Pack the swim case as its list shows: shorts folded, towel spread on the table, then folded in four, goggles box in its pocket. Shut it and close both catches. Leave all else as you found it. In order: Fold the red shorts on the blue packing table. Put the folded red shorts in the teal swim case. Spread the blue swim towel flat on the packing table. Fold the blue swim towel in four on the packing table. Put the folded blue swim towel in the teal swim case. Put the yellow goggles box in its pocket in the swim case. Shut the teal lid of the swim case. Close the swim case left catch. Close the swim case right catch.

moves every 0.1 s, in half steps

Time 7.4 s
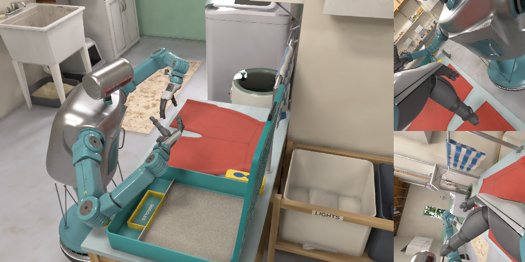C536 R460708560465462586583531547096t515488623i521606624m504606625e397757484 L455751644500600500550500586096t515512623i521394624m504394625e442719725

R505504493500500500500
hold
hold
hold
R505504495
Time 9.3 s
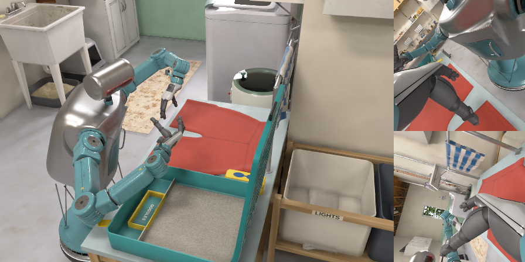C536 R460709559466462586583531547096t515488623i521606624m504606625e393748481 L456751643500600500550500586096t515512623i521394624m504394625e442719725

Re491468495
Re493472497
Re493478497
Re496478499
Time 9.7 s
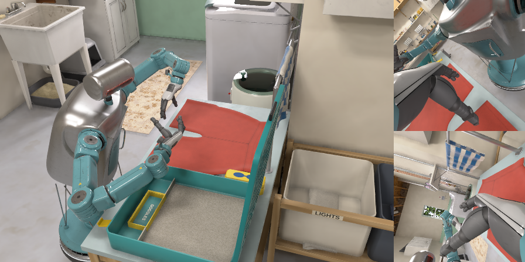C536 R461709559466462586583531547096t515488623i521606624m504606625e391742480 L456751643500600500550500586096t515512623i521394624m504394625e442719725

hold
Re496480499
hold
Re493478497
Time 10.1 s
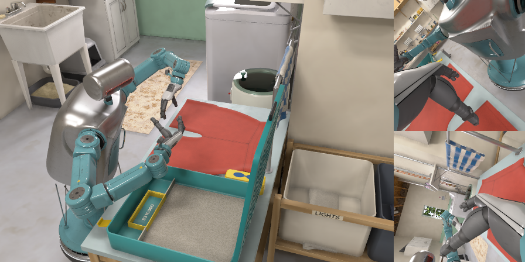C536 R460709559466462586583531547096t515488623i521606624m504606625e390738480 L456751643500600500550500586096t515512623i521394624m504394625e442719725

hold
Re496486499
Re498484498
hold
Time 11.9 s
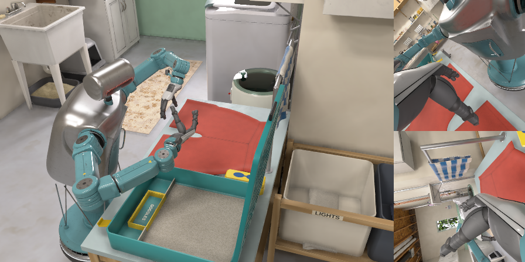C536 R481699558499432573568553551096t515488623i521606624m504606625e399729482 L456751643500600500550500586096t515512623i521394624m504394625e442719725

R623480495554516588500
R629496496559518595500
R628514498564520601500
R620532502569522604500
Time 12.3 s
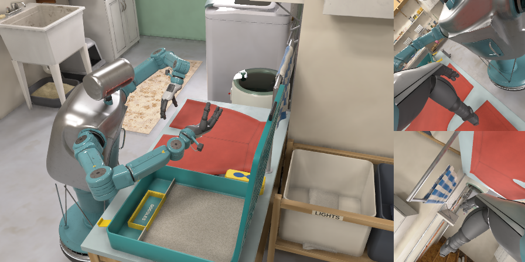C536 R510697556556427539534563570096t515488623i521606624m504606625e410723488 L456751643500600500550500586096t515512623i521394624m504394625e442719725

R606550504571524605500
R589566511571528605500
R566576517570532602500e549458548 Le500498500
R545582523567536596500e543458551
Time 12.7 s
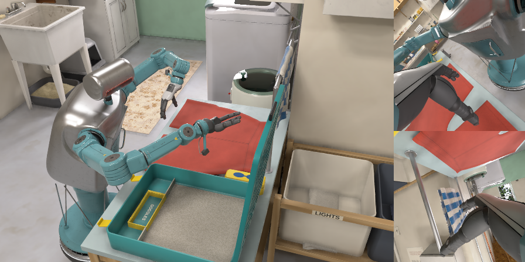C536 R531712557598479497511536593096t515488623i521606624m504606625e422715497 L456751643500600500550500586096t515512623i521394624m504394625e442719725

R523580526562538589500e539464550
R503576532555540582500e535466551
R489568532547540573500e531468549
R481556532540540564500e524470547
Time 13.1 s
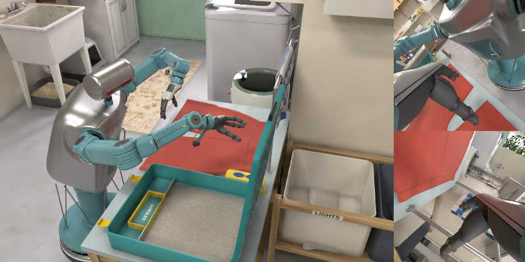C536 R533730562586543474526506596096t515488623i521606624m504606625e429708508 L456751643500600500550500586096t515512623i521394624m504394625e442718725

R476546528534536553500e519476539
R476538524526530542500
R479526518518524531500
R484516513512516520500
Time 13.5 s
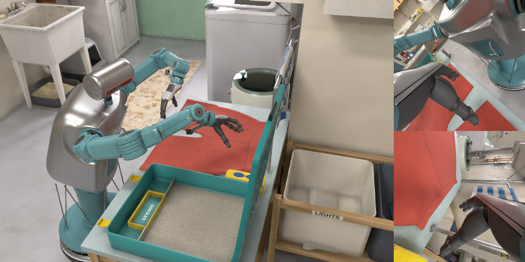C536 R527740567560573468547500588096t515488623i521606624m504606625e433704515 L456751643500600500550500586096t515512623i521394624m504394625e442718725

R493508507506508511500
hold
R500500500
hold
hold
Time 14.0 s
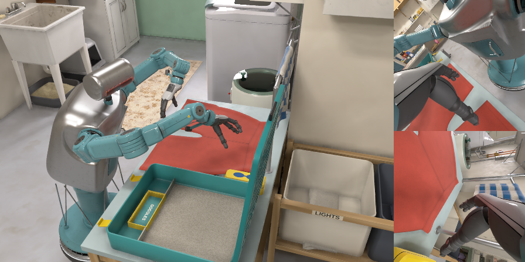C536 R525741568555577468550500587096t515488623i521606624m504606625e433704516 L456751643500600500550500586096t515512623i521394624m504394625e442718725

hold
B504505504
B511515512
B520526521
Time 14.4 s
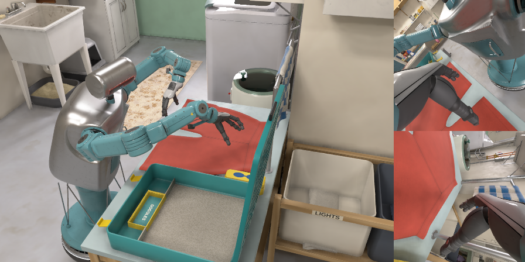C536 R530741576557577470548500588096t515488623i521606624m504606625e437704519 L458750649500600500548500588096t515512623i521394624m504394625e443718729

B528536528
B532543533
B534546536
B533545535
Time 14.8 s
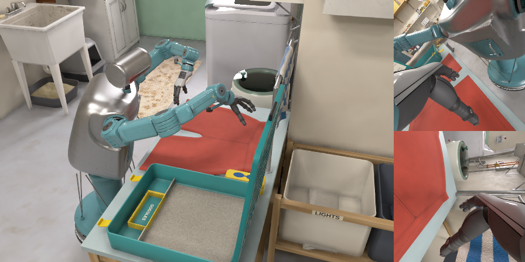C536 R549741614559577475538500592096t515488623i521606624m504606625e461704546 L470751679500600500539500592096t515512623i521394624m504394625e446718755

B529540531
B524532525
B516522517
B507510508
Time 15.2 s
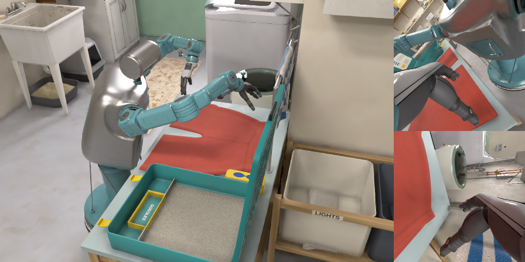C536 R560741640561577479532500595096t515488623i521606624m504606625e478704570 L476751700500600499532501595096t515512623i521394624m504394625e447718777

hold
hold
hold
hold
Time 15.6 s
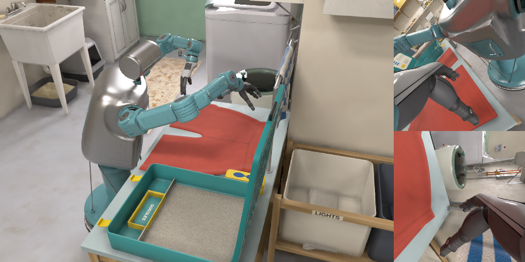C536 R559741639561577479532500595096t515488623i521606624m504606625e479704570 L476751699500600500532500595096t515512623i521394624m504394625e447718777

hold
hold
R502506502500500502500t500504501i500496501m500496500 L502504502t500496501i500504501m500504500
R507512503501500504500t500510501i500490501m500490500 L503510504t500490501i500510501m500510500
R509518503503500506500t500511501i500488501m500488500 L503514506498500500500t500489501i500512501m500512500
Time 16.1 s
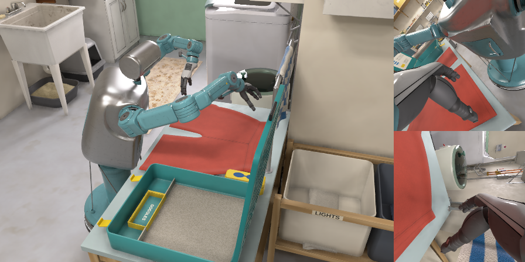C536 R560742640559578480532500595090t515494624i521598626m504600625e479705571 L476752700500600500532500595090t515506624i521402626m504400625e447719777

R509522505503500508500t500512500i500488500m500488500 L505514505t500488500i500512500m500512500
R511524504504500510500t500512500i500489500m500488500 L505516505498500500500t500488500i500511500m500512500
R511526506504500510500t500512500i500489500m500488500 L505518507t500488500i500511500m500512500
R511528506504500510500t500507500i500490500m500488500 L506520509498500500500t500494500i500510500m500512500
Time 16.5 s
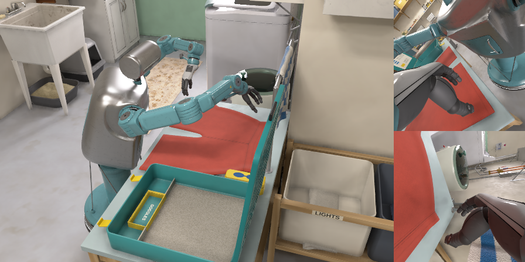C536 R562748641554582482532500595062t515508624i521584626m504585625e482708573 L477755701500600498532502595062t515492624i521416626m504415625e446721778

R511528506504500510500t500510500i500495500m500498500 L506522509t500490500i500505500m500502500
R515530505502500512500t500501500i500499500m500499500 L507522507498500500500t500499500i500501500m500501500
R515532505504500511500i500499500m500499500 L507522507498500500500t500496500i500502500m500502500
R513530506504500511500t500511499i500490499m500493499 L508522509498500500500t500491499i500508499m500506499
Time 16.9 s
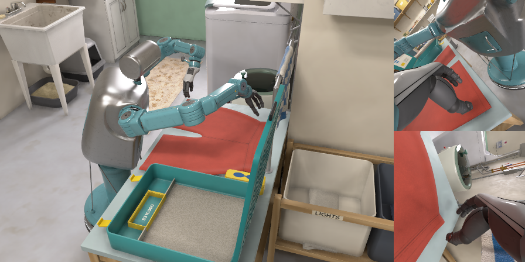C536 R565754642547587484532500595055t515511624i521581626m504582625e485713576 L479760703499600497533503595054t515487624i521420626m504419625e446724779

R513530506504500511500t500502500i500498500m500498500 L506522509498500500500t500499500i500502500m500502500
R513530506504500510500t500507500i500496500m500498500 L505522507498500502500t500493500i500505500m500503500
R513530506504500510500t500496500i500504500m500501500 L507522507498500502500t500503500i500497500m500499500
R513528504504500510500 L507520507498500500500
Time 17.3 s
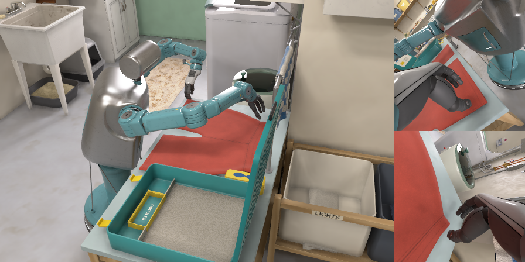C536 R567761643540591486532500595047t515517624i521577625m504579625e488718580 L480765705498600495533505594046t515483624i521423625m504421625e445727780

R513526506504500510500t500497500 L505518507m500499500e495506505
R511524504504500510500e508512523 L505516507498500500500e497502505
R511522504501500508500e506510521 L505514507498500500500
R509518505501502506500 L505514505
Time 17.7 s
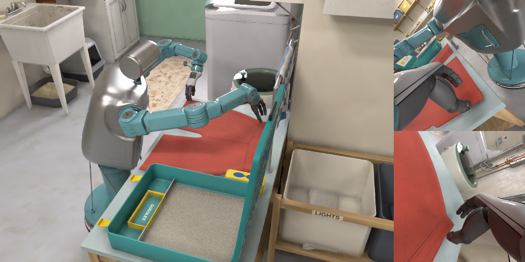C536 R569766644534593488532500595050t515514624i521579625m504579625e490721584 L481768706498600494532506594050t515485624i521421625m504420625e444728781

R507516503503500506500 L503512504498500500500
R504508501 L502506502
hold
L500500500
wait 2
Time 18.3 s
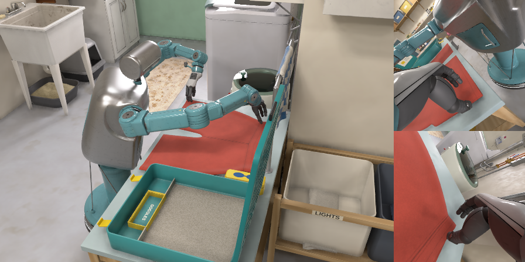C536 R570767645533594489532500595050t515514624i521579625m504579625e490723586 L481769706498600493533507594050t515485624i521421625m504420625e444729781

hold
hold
R500500498
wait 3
R500504500 L500504500
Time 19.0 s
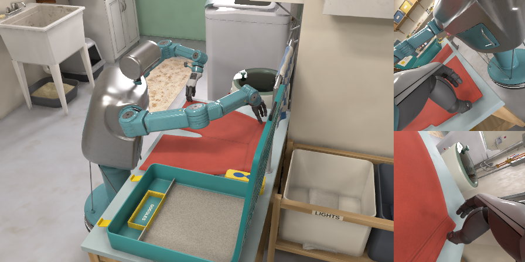C536 R570767645533594489532500595050t515514624i521579625m504579625e490723586 L481769706498600493533507594050t515485624i521421625m504420625e444729781

R500512500 L500510500
R500520500 L500516500
R500524500 L500520500
R500524500 L500522500
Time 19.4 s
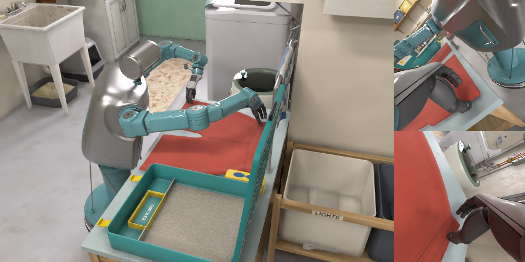C536 R570772645533594489532500595050t515514624i521579625m504579625e491725585 L481773706498600493532507594050t515485624i521421625m504420625e444731781

R500522500 L500520500
R500518500 L500514500
R500510500 L500508500
R500506500
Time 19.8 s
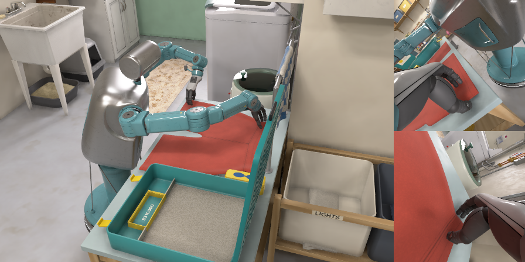C536 R570775645533594489532500595050t515514624i521579625m504579625e491727585 L481775706498600494532507594050t515485624i521421625m504420625e444732781

L500506500
R502504500 Lt500501501
hold
R500504500 L500504500
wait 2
Rt500502500i500498500m500498500 Lt500498500i500502500m500502500
R500506498t500505500i500497500m500499500 L500506500t500495499i500503500
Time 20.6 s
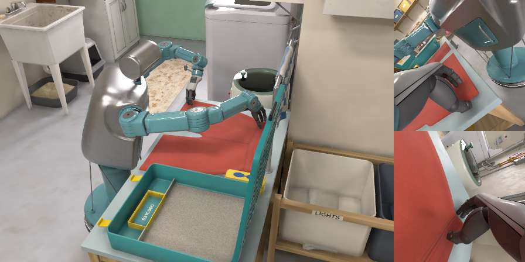C536 R570775645533594489532499595050t515515624i521579625m504579625e491727585 L481775706498600494533506594050t515485625i521421625m504421625e444732781

R499506496498500500500t501515498i500491499m500496499 L500506498t501487498i500508499m500504499
Rt502527494i500483497m500492498 L499504494t502476495i500514498m500507499
R499506494t504536489i500476495m500488498 L499504492t502473494i500516497m500509498
Rt503529490i500479495m500488498 L499502494500500500500t503469489i499520494m500513497
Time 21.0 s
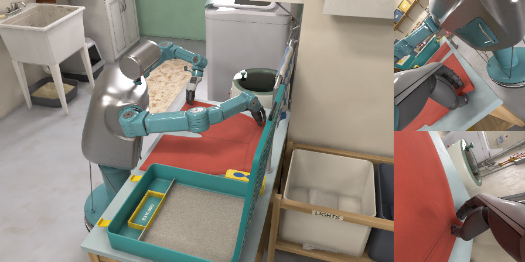C536 R569775644533594489532500595015t516538620i521565623m504571623e491727584 L481775705498600494533507594020t517466621i521434623m504428624e445732781

R499504494t502516495m500490499 L497500496t502479492i499516495m500512497
R499502494t500505500i500493499 L497502496t500491497i500509498m500508499
R499504494498502502500t500500501i500495499 L499504494t500496500i500506499m500503501
R499506494t499497502i500495500m500499501 L499506494t500498501i500506500
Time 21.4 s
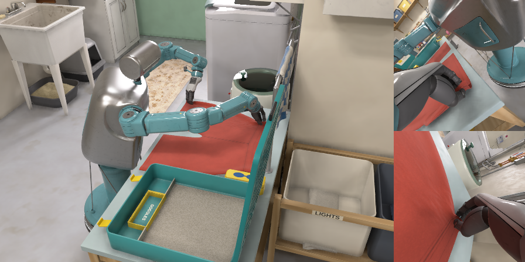C536 R569775643532594489533500595000t517546619i521561623m504562622e491727583 L481775705498600494532506594001t517456619i521441623m504439622e445732781

R499508494t499495503i500496500 Lt500500501i500504500m500501501
R499508492498500500500t499494503i500498501m500500502 L497504496502500500500t499500501m500501501
R501508492t500498502i500497500m500499501 L499506494t500499500i500505499m500502501
R500508490t500504499i500494499m500497500 L499506494t500497500
